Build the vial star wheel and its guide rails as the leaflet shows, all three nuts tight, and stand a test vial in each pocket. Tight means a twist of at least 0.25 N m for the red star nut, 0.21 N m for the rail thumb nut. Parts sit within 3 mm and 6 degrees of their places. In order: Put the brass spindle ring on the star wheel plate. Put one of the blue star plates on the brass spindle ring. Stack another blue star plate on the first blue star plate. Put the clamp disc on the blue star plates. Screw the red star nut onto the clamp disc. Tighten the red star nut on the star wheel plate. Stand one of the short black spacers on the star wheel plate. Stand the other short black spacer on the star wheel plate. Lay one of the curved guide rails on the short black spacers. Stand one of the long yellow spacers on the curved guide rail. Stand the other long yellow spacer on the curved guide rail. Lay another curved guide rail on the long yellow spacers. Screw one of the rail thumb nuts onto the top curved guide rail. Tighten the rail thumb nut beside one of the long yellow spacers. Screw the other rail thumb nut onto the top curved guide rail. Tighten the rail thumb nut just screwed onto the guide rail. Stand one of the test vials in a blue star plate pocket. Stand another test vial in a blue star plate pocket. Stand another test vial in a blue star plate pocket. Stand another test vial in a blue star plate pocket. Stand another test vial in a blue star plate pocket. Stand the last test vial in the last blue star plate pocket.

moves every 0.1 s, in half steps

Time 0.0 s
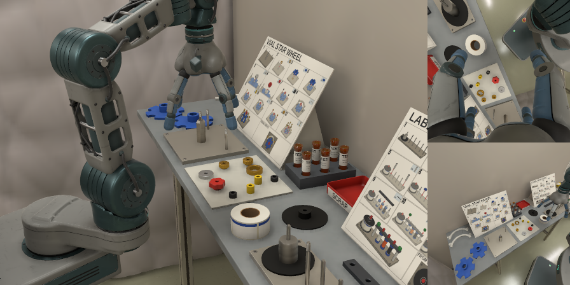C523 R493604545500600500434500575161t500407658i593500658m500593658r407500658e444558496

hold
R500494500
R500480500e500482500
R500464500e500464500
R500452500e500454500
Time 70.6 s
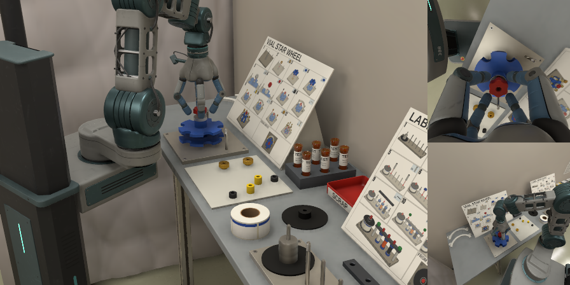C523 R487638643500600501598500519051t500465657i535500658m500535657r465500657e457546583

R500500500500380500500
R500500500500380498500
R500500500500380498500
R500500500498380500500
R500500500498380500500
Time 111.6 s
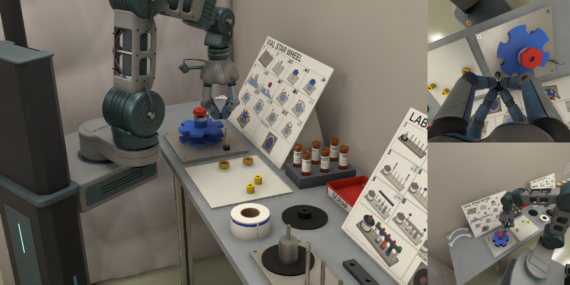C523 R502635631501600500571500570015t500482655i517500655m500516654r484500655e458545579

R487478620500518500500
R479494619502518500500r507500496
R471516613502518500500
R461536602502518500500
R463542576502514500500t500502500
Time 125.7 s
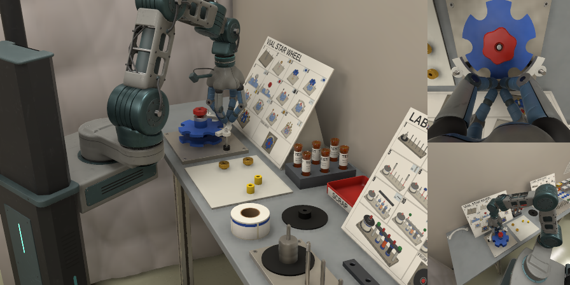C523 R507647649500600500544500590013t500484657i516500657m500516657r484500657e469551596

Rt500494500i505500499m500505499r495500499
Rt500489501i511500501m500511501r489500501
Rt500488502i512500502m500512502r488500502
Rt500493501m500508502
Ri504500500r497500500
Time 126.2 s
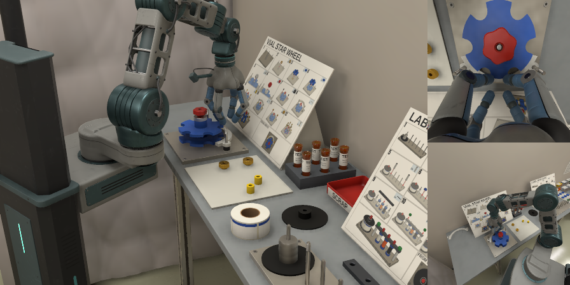C523 R507647649500600500544500590035t500473658i527500657m500527658r473500658e469551595

Ri501500500m500501500
hold
R500496500
R500492500
R500484500
R503480490
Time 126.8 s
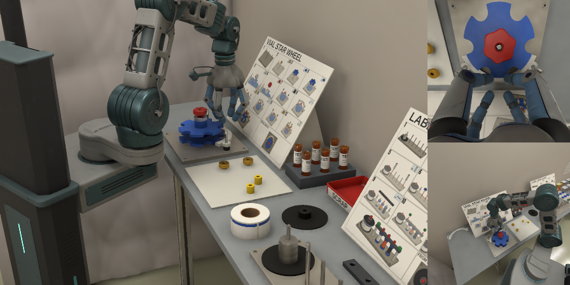C523 R507645649500600500544500590036t500473658i528500657m500528658r473500657e469551595

R512474459500492500500
R523474425500482500500
R529478399500476500500
R529488387498472500500
R529498383498470500500
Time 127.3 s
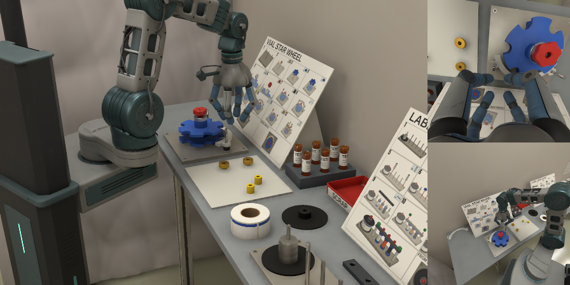C523 R511640633501600501532499595036t500473658i528500657m500528658r473500657e464548583

R529508385498470500500
R529518385498470500500
R527524385498470500500
R525528385500472500500
R525532385500474500500
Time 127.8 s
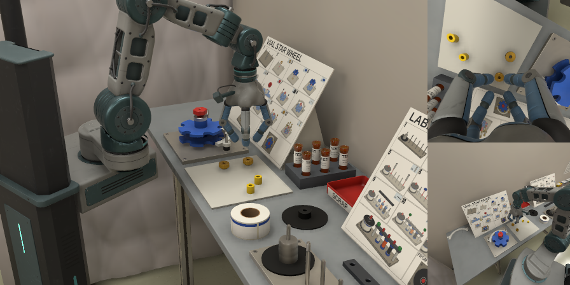C523 R519643602500600500505500600036t500473658i528500657m500528658r473500657e460547573

R525536387498474500500
R524536397498478498500e511516473
R519530422498488498500
R509522451
R506514481
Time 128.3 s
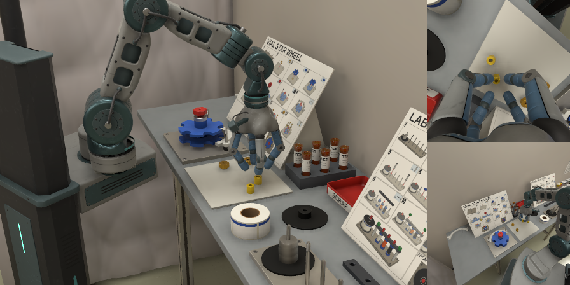C523 R524652576500600500488500599036t500472658i528500657m500528658r473500657e463550567

R504510496
R500504500500500500500
hold
hold
hold
R500502500
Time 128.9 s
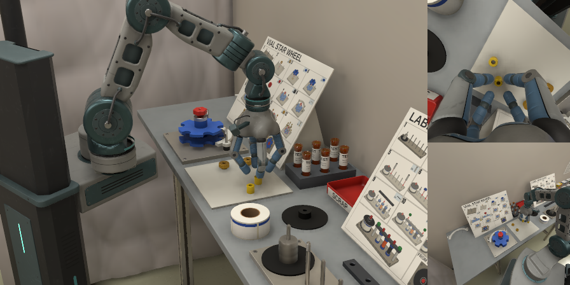C523 R525654576500600500488500599036t500472658i528500657m500528658r473500657e464551567

R500506500
R502508500
R502510500
R502510500
R500512500
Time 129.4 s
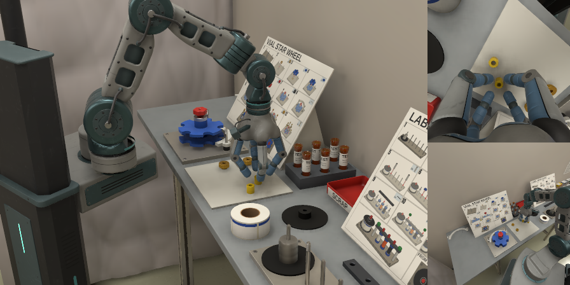C523 R525656576500600500488500599036t500472658i528500657m500528658r473500657e466551567

R500512500
R500512500
R500512500
R498512500
R500510502
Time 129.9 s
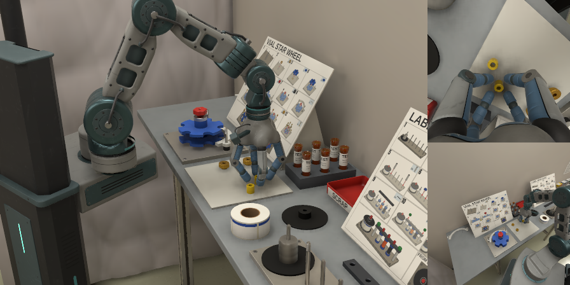C523 R525659576500600500488500599036t500472658i528500657m500528658r473500657e467552567

hold
R500500500
hold
hold
Rt500504500i497500500m500496500r503500500
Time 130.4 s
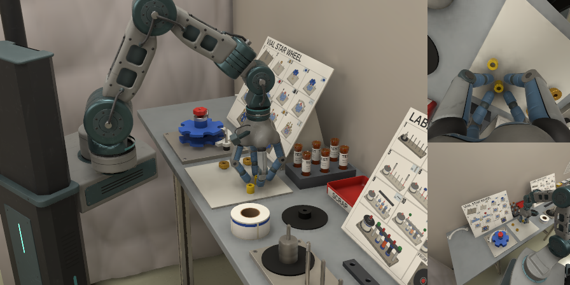C523 R525660576500600500488500599036t500473658i528500657m500528658r473500657e467552567

Rt500512500i488500500m500488500r511500500
Rt500509500i491500500m500491500r509500500
Rt500504498i494500498m500494498r506500498
Rt500503500i498500500m500497500r502500500
Rt500503499i496500499m500496498r503500499
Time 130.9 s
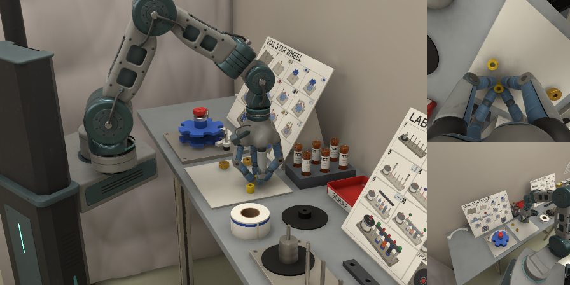C523 R525660576500600500488500599018t500482657i519500657m500518657r481500657e467552567

Rt500507498i491500497m500490496r509500497
Rt500510495i486500493m500485492r514500493
Rm500485492r514500493
R500490502i487500493r513500493
R498476504m500486493
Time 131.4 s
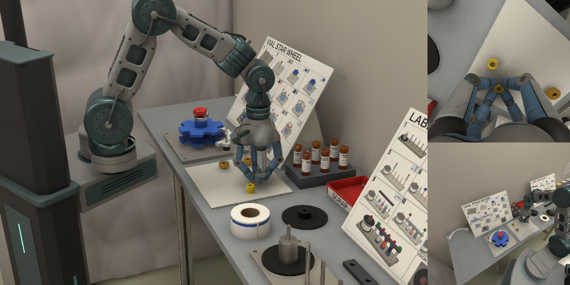C523 R525659576500600500488500599014t500484657i516500656m500517656r484500656e467552567

R489466533
R473462571500502500500
R463458602
R458454612500504500500
R457452615
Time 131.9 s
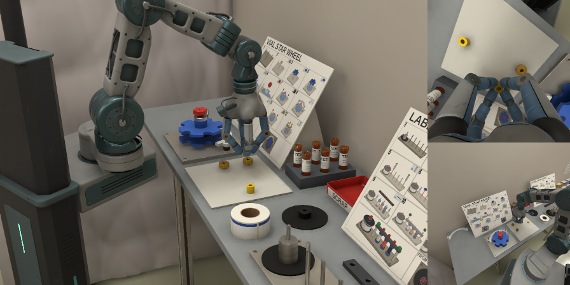C523 R517647597501600500490500600014t500484657i516500656m500517657r484500656e460548572

R457454617500504502500
R455460619500504502500
R455468619
R463482592502502502500
R475496559
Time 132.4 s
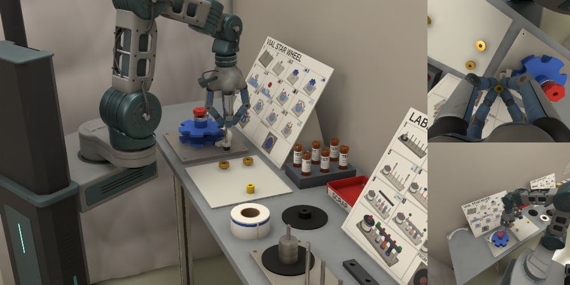C523 R507639625500600500493500600014t500484657i516500656m500517657r484500656e459546578

R489506527
R497508510500500500500
R500508502
hold
hold
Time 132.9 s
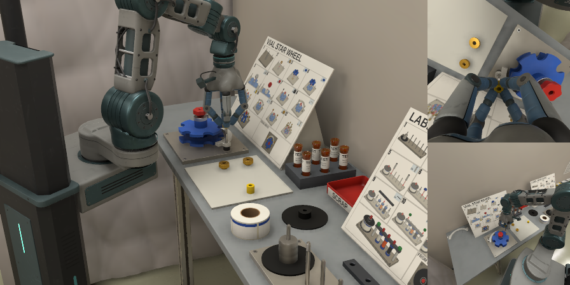C523 R506641627500600500493500600014t500484657i516500656m500517657r484500656e460546580

hold
R500500498
R500502498
R500506498
R500510500e496508502
R500512500e498508504
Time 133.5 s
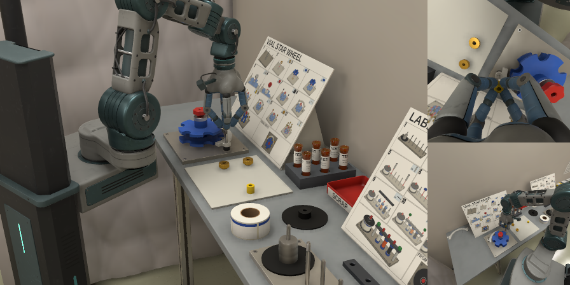C523 R506643627500600500493500600014t500484657i516500656m500517657r484500656e460547580

R498510500
R500512500
R500512500
R498510500
R500510500
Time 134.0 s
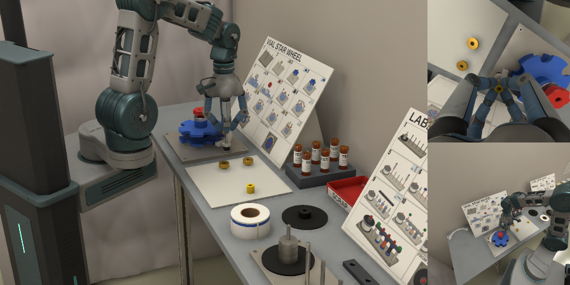C523 R506645627500600500493500600014t500484657i516500656m500517657r484500656e460547581

R500512500
R500512500
R500512500
R500512500
R500512500
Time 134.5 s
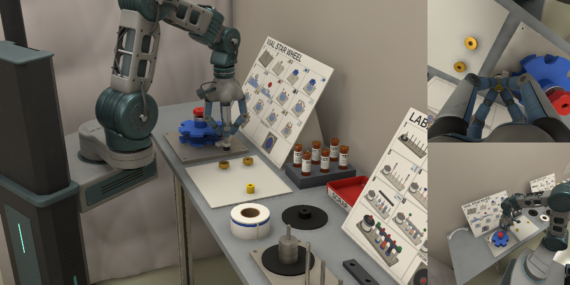C523 R506649627500600500493500600014t500484657i516500656m500517657r484500656e461548582

R500512500
R500512500
R500512500
R500512500
R500512500t500509495r512501494
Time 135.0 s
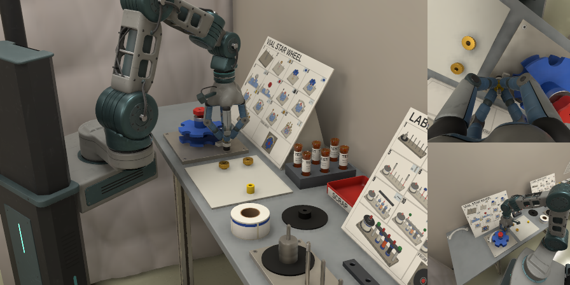C523 R506652627500600500493500600014t500484657i516500656m500517657r484500656e462548583

R500510500
R500508500
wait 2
Rt500508496i489501495m500488494r511501495
Rt500504499i495500498m500494498r505500498
Rt500499500i501500500m500501500r499500500
R500500500t500497500i503500500m500503500r497500500
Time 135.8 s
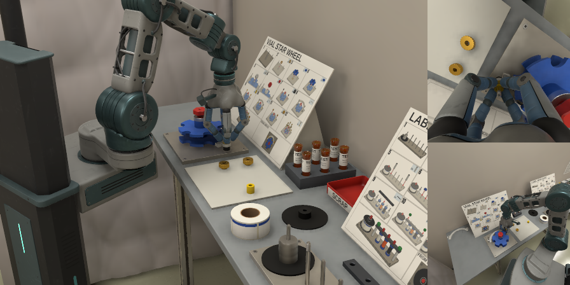C523 R506653627500600500493500600016t500483657i518500657m500518657r482500657e463549584

Rt500496500i504500500m500504500r496500500
hold
Rt500497500
Rt500498500i502500500m500502500r498500500
Rt500498500i502500500m500502500r498500500
R500498500t500498501i502500501r498500501
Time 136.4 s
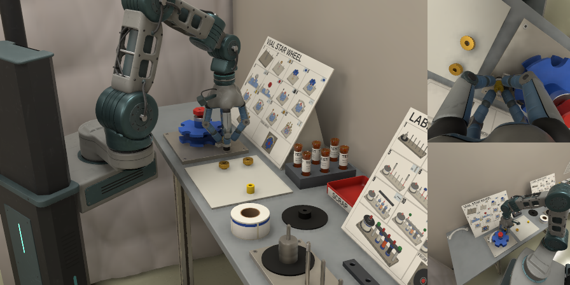C523 R506653627500600500493500600026t500478657i522500657m500522657r478500657e463549584

R500494500
R500482500
R500466500i501500500m500501500r499500500
R502450498500508500500
R503438492500518500500
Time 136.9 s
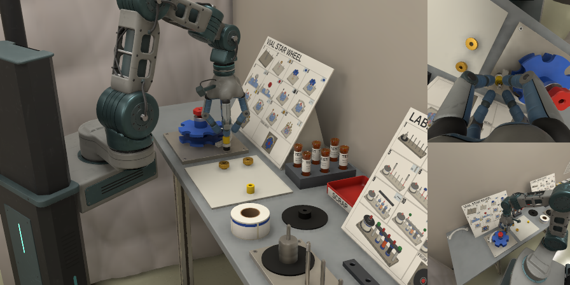C523 R506645626500600500497500600028t500477658i523500657m500523657r477500657e461547581

R509452469500532500500
R516478438500542500500
R522502410500544502500
R524514393500542502500
R525520387500540500500
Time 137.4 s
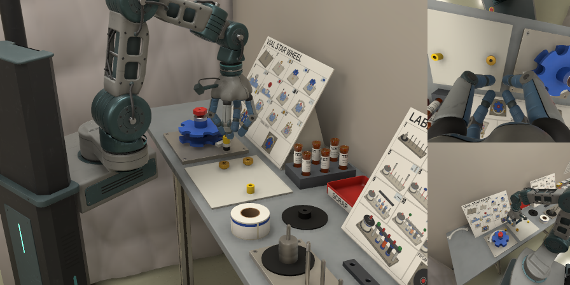C523 R510641609500600500529500596028t500477658i524500657m500524657r476500657e455546573

R525524385500536500500
R525526383498534500500
R525528383498532500500
R525528385498532498500
R525528387500532498500e513516471
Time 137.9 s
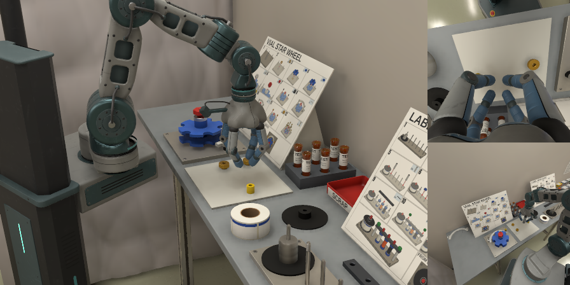C523 R517649576500600500559500581028t500477658i524500657m500524657r476500657e455547567

R519526408500524498500
R510522437
R507516469498502500500
R505510489
R502506498
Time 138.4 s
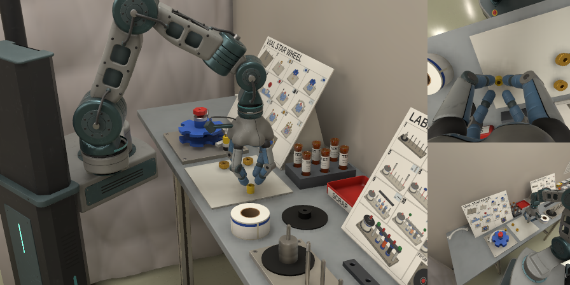C523 R520654564500600500565500576028t500477658i524500657m500524657r476500657e459550562

hold
hold
hold
R498502500t500496500i504500500m500504500r496500500
R498506500
R496508500
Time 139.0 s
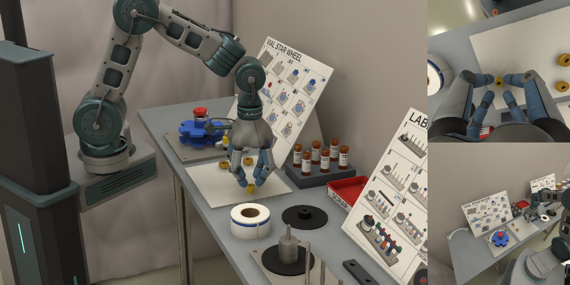C523 R519655564500600500565500576034t500473658i527500657m500527657r473500657e459550562

R498510500
R500512500
R500512500
R500512502
R498512502
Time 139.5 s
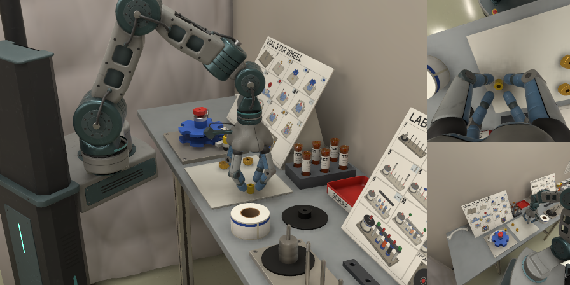C523 R519658564500600500565500576036t500473658i528500657m500527657r472500657e460550562

R500512500
R500512500
R500508500
R500504500
hold
hold
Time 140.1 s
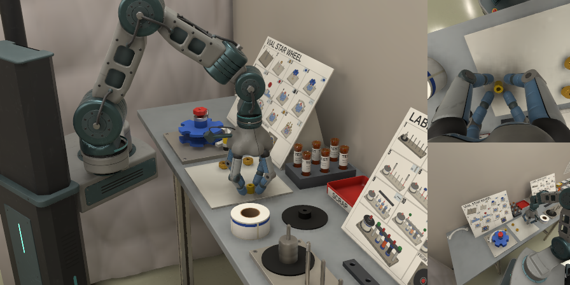C523 R519660564500600500565500576036t500473658i528500657m500527657r472500657e462551563

Rt500505500i495500500m500496500r505500500
Rt500512500i488500500m500489500r512500500
Rt500511500m500489500
Rt500503498i495500498m500496498r505500498
Rt500501500i497500500m500500501r503500500
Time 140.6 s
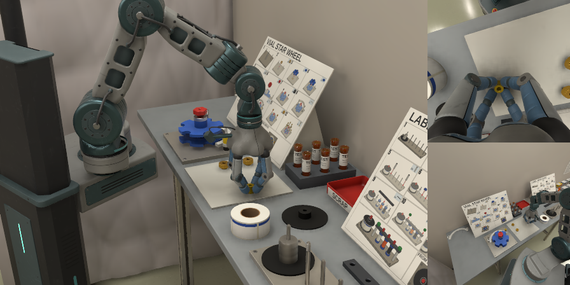C523 R519660564500600500565500576019t500482657i518500657m500520657r481500657e462551563

Rt500505498i495500498m500495498r505500498
Rt500509497i489500495m500489496r511500495
Rt500511495i484500492m500484492r516500492
hold
R500490500
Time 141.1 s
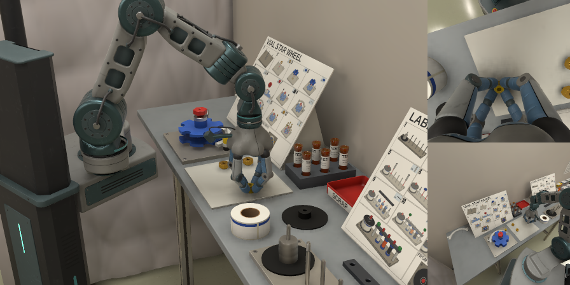C523 R519660564500600500565500576015t500485657i516500657m500518657r483500657e462551563

R499476506500502500500
R491466537
R483464576500504500500
R476462605500506500500
R475458619500508500500
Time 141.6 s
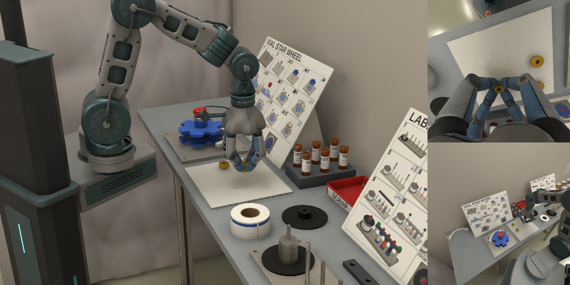C523 R516651581500600500568500573015t500485657i516500657m500518657r483500657e456548566

R476456623500510500500
R476456623500510500500
R478456623502508502500
R478456625502508502500
R478458625500510502500
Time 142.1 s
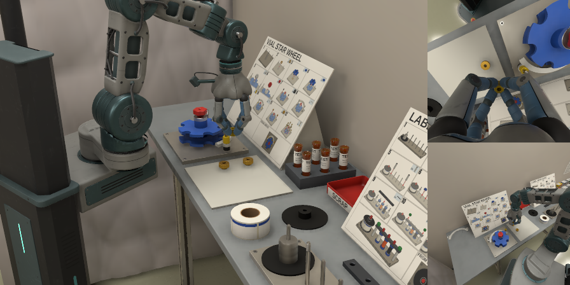C523 R509639613501600500574500567015t500485657i516500657m500518657r483500657e455546573

R478460625500510500500
R476466625502510500500e526510546
R472472625502510502500
R464484624502510502500
R460498624502508500500
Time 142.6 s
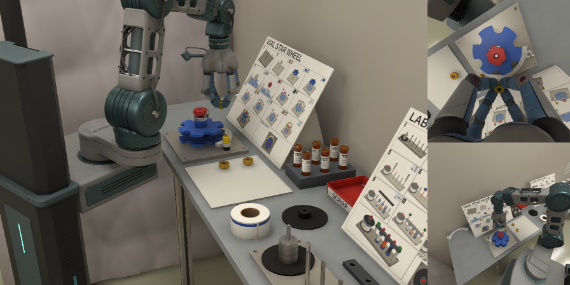C523 R502632645500600500580500560015t500485657i516500657m500518657r483500657e462547586

R453516621500508500500
R448530611500508500500
R460536582502506500500
R474532547
R490522519
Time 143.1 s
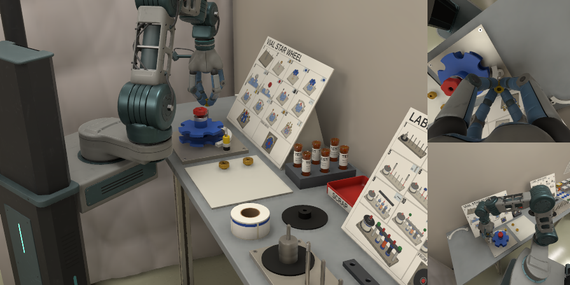C523 R492639667500600499583500556015t500485657i516500657m500518657r483500657e467550603

R497518506
hold
R500504498i486501493r514501493
hold
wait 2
R500502500i486501493r515501493
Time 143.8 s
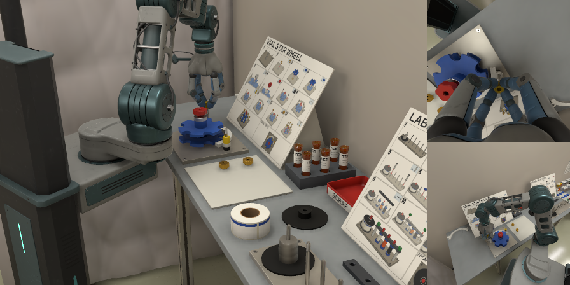C523 R492641667500600500583500556015t500485657i516500657m500518657r483500657e468551604

R500504498i486501493r515501493
R500506498i486501493r514501493e496508500
R500508500i487501493r514501492
R498510500i487501494r514501493
R498512500i487501494r514501493
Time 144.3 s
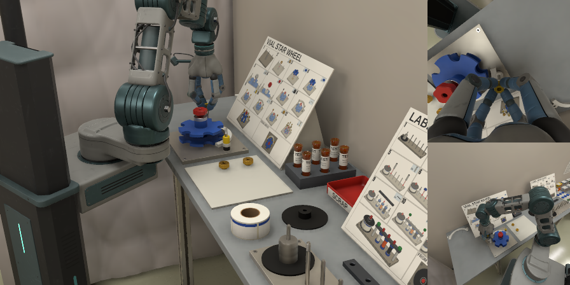C523 R492643667500600500583500556015t500485657i517500657m500518657r483500657e467552604

R500512500i487501493r514501493
R500510500i486501493r514501493
R500512500t500508496i487501493r514501493
R500512500i487502493r514502493
R500512500i487502493r514502493
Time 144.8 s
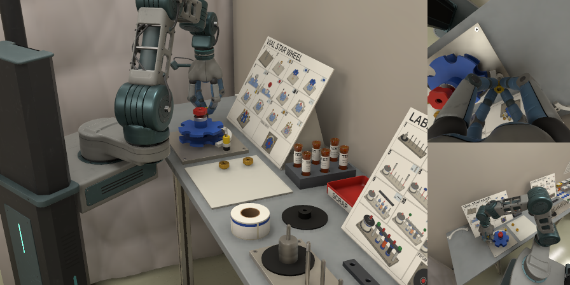C523 R492646667500600500583500556015t500485657i517500657m500518657r483500657e467552605

R500512500i487502493r514502493
R500512500i487502493r514502493
R500512500i487502493r514502493
R500512500i487502493r514502493
R500510500t500509496i486502493r514502493
